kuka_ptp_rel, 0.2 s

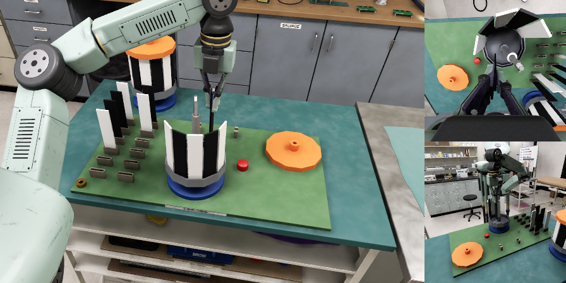R joints -23 122 74 79 60 110 -70, 680 -201 253, 0 1 -100, -8 100 1, 3. Torso joints 602. Base. Camera 43 -368 693, 73 19 -65, 27 -96 3

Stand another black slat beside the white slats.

PTP_REL {A1 2.17, A2 -0.92, A3 -1.07, A4 0.85, A5 0.55, A6 0.37, A7 -11.20}
GRIP(0.0)
SET_torso({t1 1.3})
